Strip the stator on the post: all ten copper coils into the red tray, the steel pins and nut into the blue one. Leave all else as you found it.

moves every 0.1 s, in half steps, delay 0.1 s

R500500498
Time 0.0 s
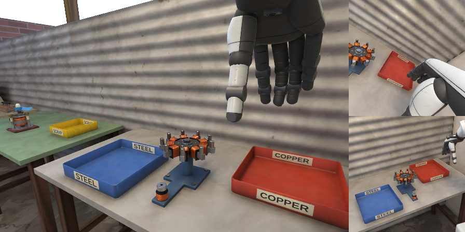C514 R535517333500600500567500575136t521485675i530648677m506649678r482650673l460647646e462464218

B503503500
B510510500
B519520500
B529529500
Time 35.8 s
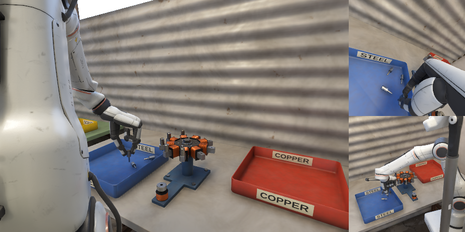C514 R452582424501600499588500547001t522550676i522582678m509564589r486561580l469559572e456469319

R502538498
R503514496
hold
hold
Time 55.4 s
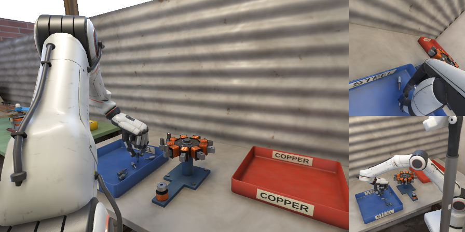C514 R455593447499600500600501502005t521548676i523584678m510564590r486560580l469559572e450489349

R507452495500494500500
R515438492500484500500
R524434489500474500500i499502500m500500503r500500504l500498503
R535438485500468500500t500499500m500496506r500498505l500496505
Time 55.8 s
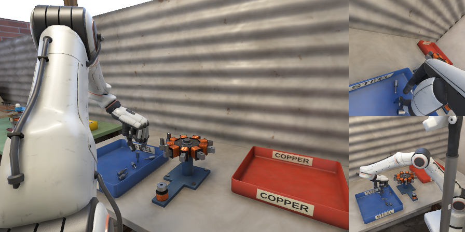C514 R457584447499600500600501507005t521548676i523584678m510564590r486560580l469559572e451485345

R543444482500468498500m499498509r501496506l500498507
R550450479500468498500i500501500m499500505r500498507l501499504
R552456478500466500500t500499500m500500503r499499506l501500502
R556458476502466500500m500500503r499501505l501500502
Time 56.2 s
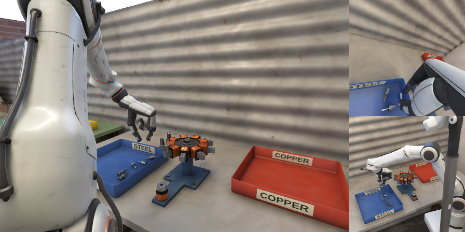C514 R466572444500600500595500531006t521547676i522587678m509561598r487557587l469556579e457475332

R558462477502466500500r500500503l501500502
R558462477500466500500m500500503r500500503l500500502
R558462477500466498500m500500503l500500503
R558464477502468498500m500500503
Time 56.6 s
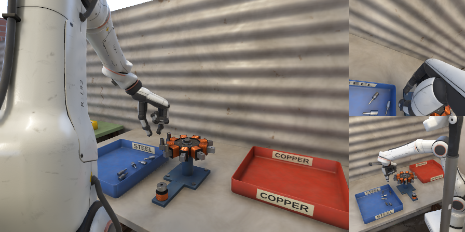C514 R478564439499600500583501555006t521546676i522587678m509561601r486557593l470556582e464468318

R556472476502470500500m499501503
R550486479500476500500
R535506485500484500500
R517522493
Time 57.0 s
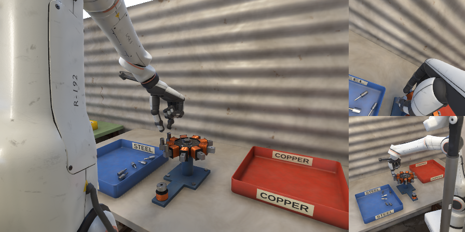C514 R491559435500600500568500573007t521546676i522587678m509562605r486557594l469556584e468465307

R505530495
R501532496
R500522498
hold
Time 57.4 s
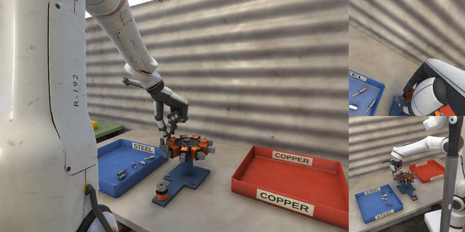C514 R492565434499600500567500574007t521546676i522587678m509562605r486557594l469556584e468465309

hold
hold
hold
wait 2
R502498498i501500500m499500500
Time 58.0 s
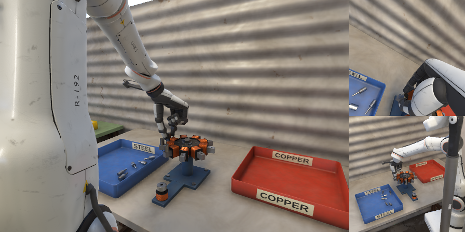C514 R492566434500600500567500574007t521546676i522587678m509562605r486557594l469556584e468465309

hold
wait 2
Rt500504500i500496500
hold
Ri500496500
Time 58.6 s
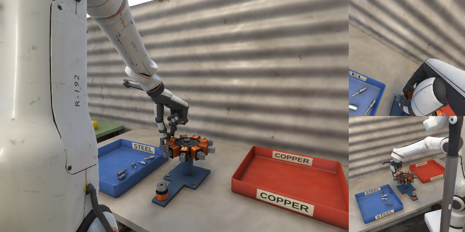C514 R492566435500600500567500574004t521548676i523585678m508562605r486557594l469556584e468465309

Rt500498500i500496500
Rt501504499i501496499
Rt502514496i502488495m500500496r500501496l501500497
Rt502524493i503480492r500500496l501501496
Rt503524491i503479491m501500495r500500496
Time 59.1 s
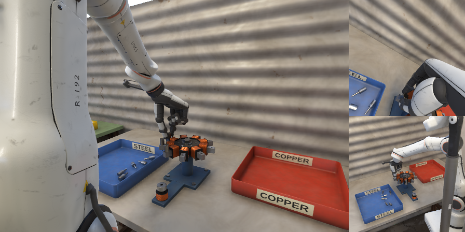C514 R492566435500600500567500574001t521549676i524582678m508562604r486557593l469556583e468465309

R503490496t502521493i502481493m501500496r500500496l501501497
R503480496t501513496i500488496m501500496r500500496l501501497
R500468498t501510497i499490497m501500496r500501496l501501497
R500460498t502513496i501487495m500500496r500501496l500501497
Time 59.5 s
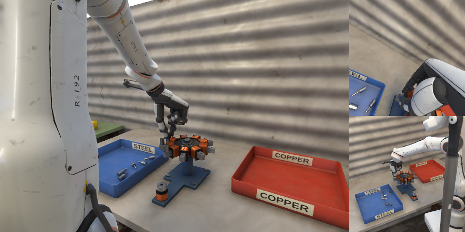C514 R492565434499600500567500574000t521550676i524582678m509562598r486557587l470557578e468465309

R501458496t501516495i502484494m500500496r500501496l500501497
R501460496t501512496i502489496m500500496r500501496l500501497
R491468503t501510497i502491497m500501496l500501497
R476478509t499494503i498508503m499499513r500499512l501496510
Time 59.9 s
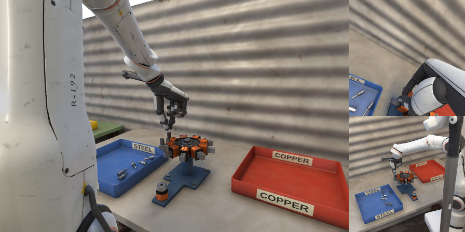C514 R492556435500600501567500574000t522558674i524574675m509562592r486559582l469559574e468464306

R479492507t499497503i499504503
R492498501t499500502l500498509
R500498498t500505500i500497500m500501502
Rt500501500i500498500
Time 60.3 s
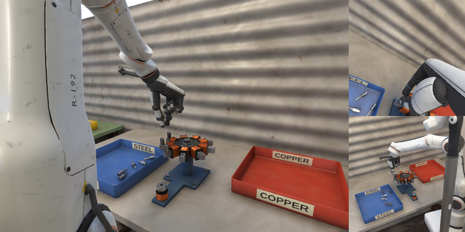C514 R489554436500600500567500574000t521555677i523579678m508561605r486557594l470555584e468465307

Rt500492500i499507500
Rt500489500i499510500
Ri499508500
hold
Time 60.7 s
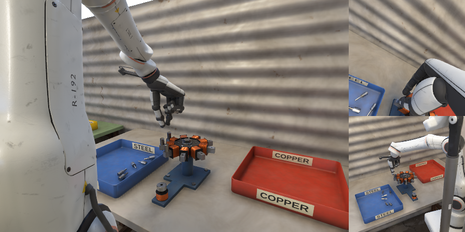C514 R489554436500600500567500574003t521548677i522584678m509562606r486558594l470555585e468465307

hold
hold
R507502493
R518508489
R520522489
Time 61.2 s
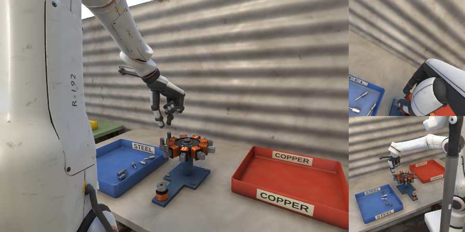C514 R489555436500600500567500574006t521546677i522586678m509562606r486558594l470555585e468465307

R514536490
R505538495
R503530496
R501524496
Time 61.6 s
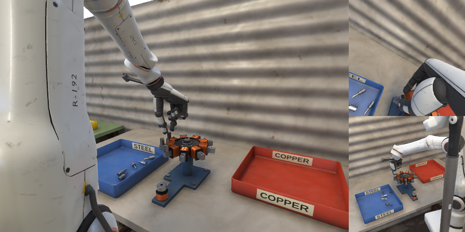C514 R492561434499600500567500574006t521546677i522586678m509562606r486558594l470555585e468465307

R501522496
R501516496
hold
R502498498
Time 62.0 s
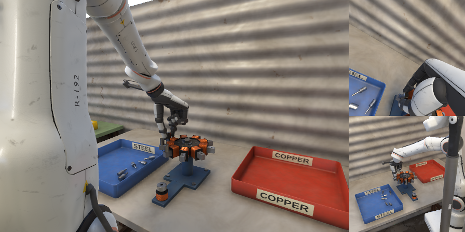C514 R492567434500600500567500574006t521546677i522586678m509562606r486558594l470555585e468465309

hold
Rt500502500i500499500
Rt500506500i500495500
Rt500506500
Rt500501500i500497500
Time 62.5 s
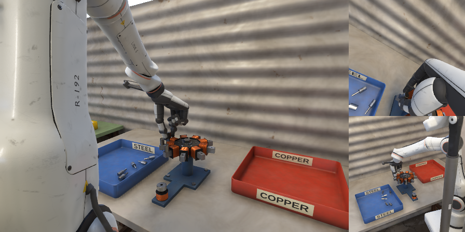C514 R492567434500600500567500574003t521548677i522584678m509562606r486558594l470555585e468465309

Rt501509497i502491497m500500499r500500498l501500499
Rt502521492i504480492m500500495r500500496l501500496
Rt503532487i505470486r500500496
Ri505470487m500500495r500500496l501501496
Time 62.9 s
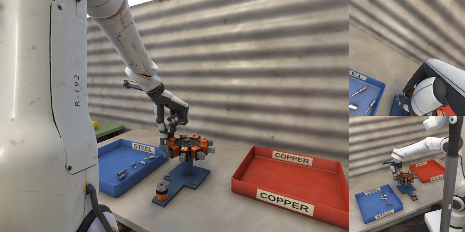C514 R492567434500600500567500574000t521551676i525582678m509562602r486557591l470555582e469465309

Rt505530488m500500496r499500496l501501496
R502486498t511528489m500500496r499500496
R505476493t516530489m500500496r500501496l500501497
R505466493t516532488i504473488m500500496r500501496l500501497
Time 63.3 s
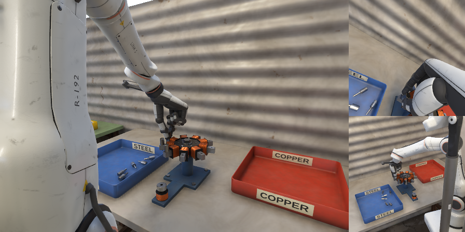C514 R491566435499600500567500574000t514551676i524580677m509562597r486557587l470556578e468465309

R503460496t509533487m500500496r500501496l500501497
R501460496m500500496r500501496l500501497
R500462498t506528489i501475489m500501496
R487466504t506520493i498482493m500501496r499501497l500501498
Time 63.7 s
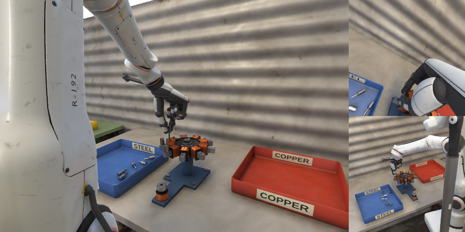C514 R492559434500600501567500574000t521551676i527581678m509562592r486558582l469558574e468464307

R472478512t506515495i497488495m500501497r499502498l500501498
R450502523t507517495i500486495m500501499l500501499
R431526530t505520493i503482493r500502499
R420542536t501523492i504478492
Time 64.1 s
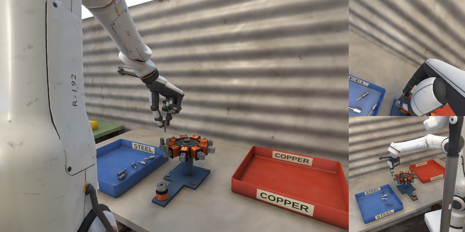C514 R486555437500600500567500574001t526551676i522582678m509564588r486560579l469559572e467465308

R417546538t500525491i504475490r500501500
R417548538t500528489i505472488m500500501
R418550536t500530488i506470487
R426560531
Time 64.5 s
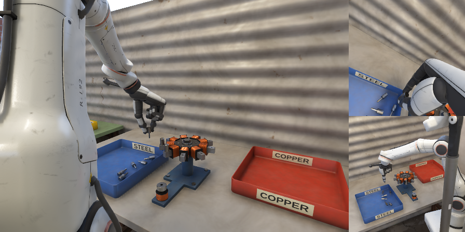C514 R468565445500600500567500574000t527552676i522582678m509564588r486561579l469560572e463468320

R437570527t500530488
R457582520
R476584511
R492572501
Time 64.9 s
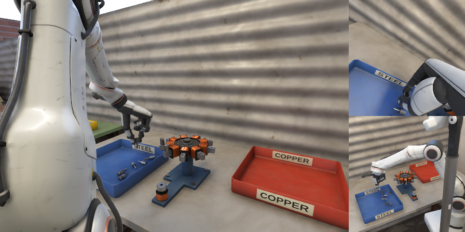C514 R454581452500600499567500574000t526552676i522582678m509564589r486561579l469560572e457474331

R500552498t499530488
R503524496
R503508496t499529489
Rt498526490i505473489
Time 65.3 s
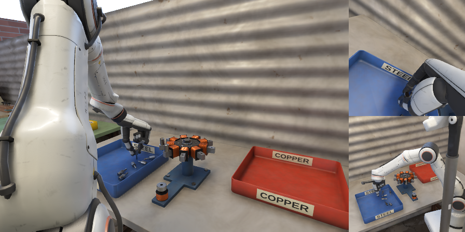C514 R453593452500600500567500574000t526552676i523582678m509564589r486561579l469560572e456477336

Rt497518494i503480493m500501499r499501499
R500498498t497511496i502487495
Rt500505498i501494498r500500499
Rt502500500i501500500m500499501r501499500
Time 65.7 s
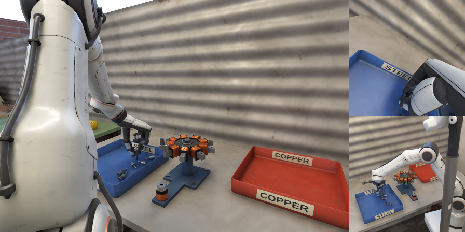C514 R453593452499600500567500574001t523551676i522583678m509565588r485562579l468560572e456477336

Rt502500500i500501500
Rt501500500i499501500
Rt501499500i500502500
Rt501498500i500502500
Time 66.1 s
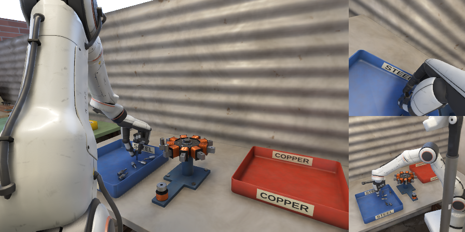C514 R453593452500600500567500574003t525549677i523585678m509564589r486561579l469560572e456477336

hold
Rt498498500m500499506r499499502l501498505
R501484496t497499500i499500500r500497508l500498504
R503464496t497499500i499500500m500499511r500498506l501497508
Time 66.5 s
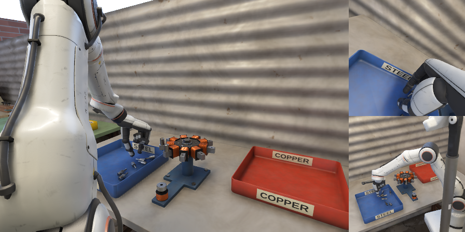C514 R453593452500600500567500574006t525547677i523587678m509563591r486560580l469559573e456477336

R507438491500492500500t498499500m500500506r500498510l501499505
R517418480500482500500m500501505l500500504
R531410466500474500500m500500503r500500506l500500502
R543416456500470500500m499500503l500500502
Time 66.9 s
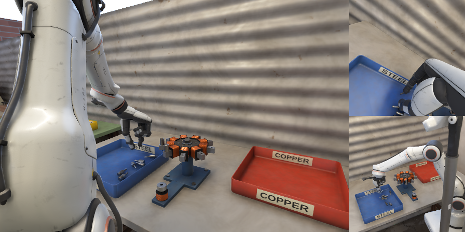C514 R455581451500600500562500578007t522546677i522587678m509563600r486557591l469557581e459473329

R550424449500468500500m499500503l501500502
R555430444500466500500m500500503l501500502
R558438440498466500500
R558448440498468502500l500499501
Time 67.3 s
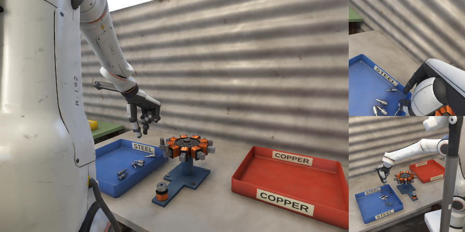C514 R465564440500600501541499591007t522546677i522587678m509562604r486557594l470556583e465465310

R560460440498470502500l500499501
R560474438498472500500
R558488440498472500500
R550508449498474500500
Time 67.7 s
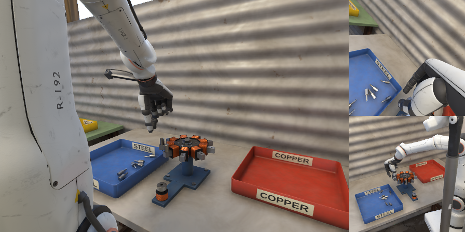C514 R478556428500600501519499598007t522546677i522587678m509562605r486557594l469555584e468463294

R541526460498478500500
R522538477498486500500
R507540491
R500536498
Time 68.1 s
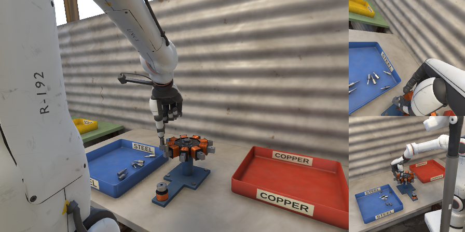C514 R487561420500600501503499600007t522546677i522587678m509562605r486557594l469555584e468463291

R500528498
R500514498
hold
hold
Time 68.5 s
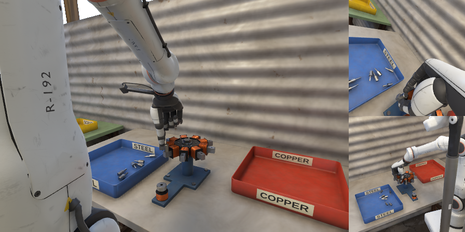C514 R487566420500600500503500600007t522546677i522587678m509562605r486557594l469555584e468463293

Ri500499500
Rt499505500i500494500
Ri501494500
Rt500505500i501494500
Rt500505498i501492497
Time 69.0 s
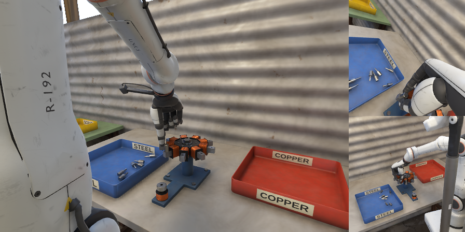C514 R487566420501600500503500600002t521549677i522583679m509562605r486557594l469555584e468463293

Rt502516494i503482493m500500496r500500496l501501497
Rt503526490i505473489l501501496
Rt503528490i505472489m500500495r500500496
Ri505472488m500500495r499500496l501501497
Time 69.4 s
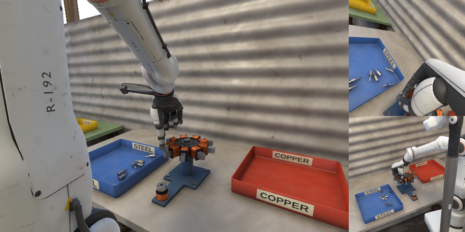C514 R487567420501600500503500600000t522550676i523581678m509562602r486557591l470556582e468463293

R500490498r499500496l501501497
R500478498m500500496r500501496l500501497
R498466498t506525490m500500496r500501496l500501497
R500458498t509525491m500500496r500501496l500501497
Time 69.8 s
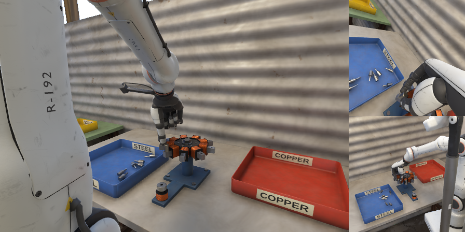C514 R487566420500600500504500600000t517552675i531580678m509563597r486558586l470558578e468463293

R501454496t512524491i496473488m500500496r500501496l500501497
R498456498t514524491m500500496l500501497
R483458507t515525491i500473488m500501497r499502498
R460464520i505474489r499502498
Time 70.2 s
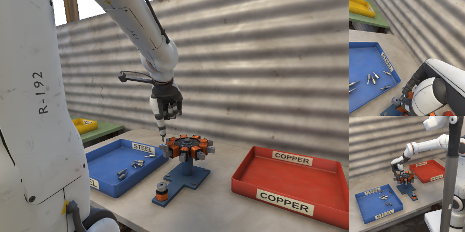C514 R486557420501600500503500600000t519551676i523581678m509563591r486559581l469559574e467463289

R437486531t505528489m500501499
R421510540t501527490r500501499
R414532545
R414548545t499526490i504473489
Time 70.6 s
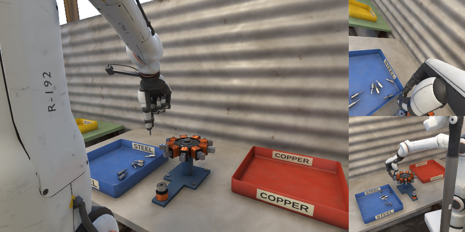C514 R474553426501600500503500600001t528551676i524581678m509564589r486560580l469559572e468463293

R419560540
R426564537
R430572536i500471487
R439580531
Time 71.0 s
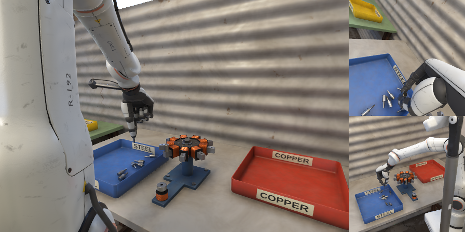C514 R456565436501600499503501600000t524551676i529582679m509564589r486561580l469559572e466464306

R456590522
R474594510t508526491i497471487
R490584502
R498558500t510526490i501472488
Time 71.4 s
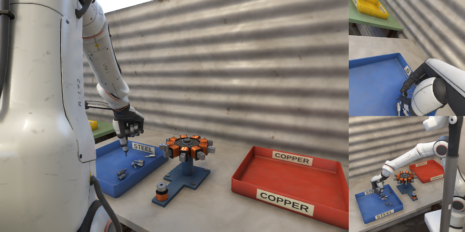C514 R445585441501600499503501600000t520551676i527581678m509564589r486561580l469559572e463468319

R503532496t506528489i505474489
R503512496t502528489
Rt499526490
hold
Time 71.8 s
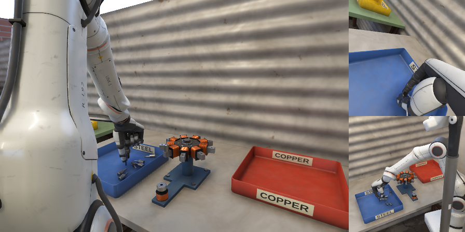C514 R445593441500600500503500600000t529551676i523581678m509564589r486561580l469559572e462470323

Rt498525491
Rt499512497i501487496
Rt501500500i500501500
Rt500499500
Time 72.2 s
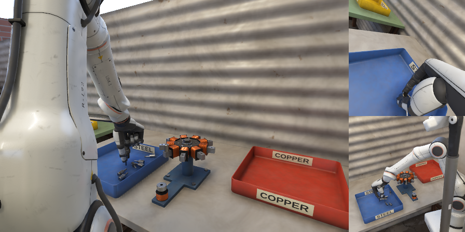C514 R445593441500600500503500600001t528550677i523582678m509564589r486561580l469559572e462470323

Rt500499500i500501500
Rt500498500i500501500
Rt500498500i500502500
Rt500498499i500502499
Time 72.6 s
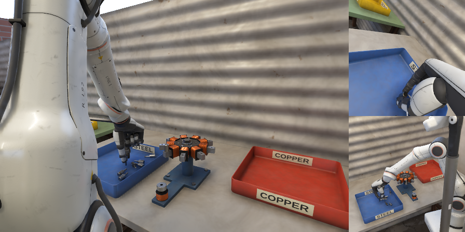C514 R445593441500600500503500600005t529548677i523584679m509564589r486561580l469559572e462470323

Rt499499500i499503500m500499502r500499501l500499501
Rt496500500i499502500m500497505r500500505l501497504
Rt495500500m500499505r500498505l502496505
R502486498t495500500m500499510r500498509l501498507
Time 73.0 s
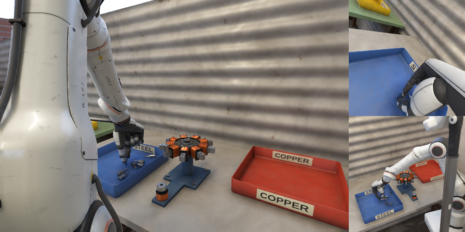C514 R445593441500600500503500600006t525547676i522587678m509562594r486559584l470556576e462470323

R502466498r500498507
R507440491500496500500m499500504r500499507l501499504
R517418482500490500500t499500500m499500503r500500503l501500502
R531416472500484500500m500500503r500500502l500500503
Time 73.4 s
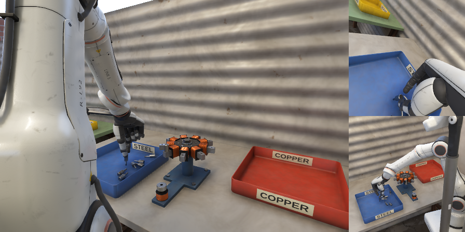C514 R446584440500600500501500600006t522546676i522587678m509561601r486557592l470555582e463468319

R542428466500480502500m500500503
R548436461498476502500m500501503
R553442456498474500500
R556448452498472500500
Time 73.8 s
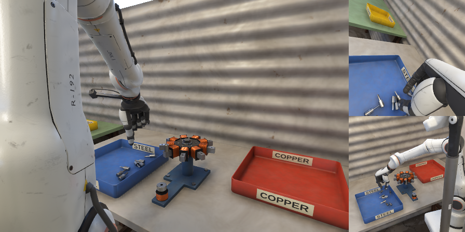C514 R455569433500600501486499599006t522546676i522587678m509562605r486557593l469555584e467465307

R560450449498470502500
R565450447498468502500
R572456442498468500500
R578466437498466500500
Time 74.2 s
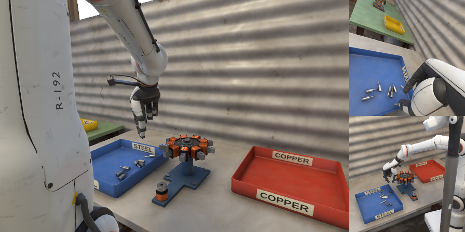C514 R470557421501600501461499592007t522546676i522587678m509562606r486557593l469555584e468463295

R581480434498468502500
R583494434496472501500
R574510441496476499500
R558526454496482499500
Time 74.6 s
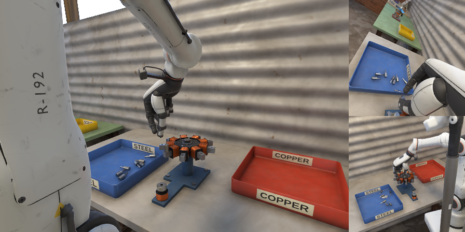C514 R487556408500600502442498582007t522546676i522587678m509562606r486557593l469555584e469463292

R533536471496490499500
R514542486
R503540494496498499500
R502534498
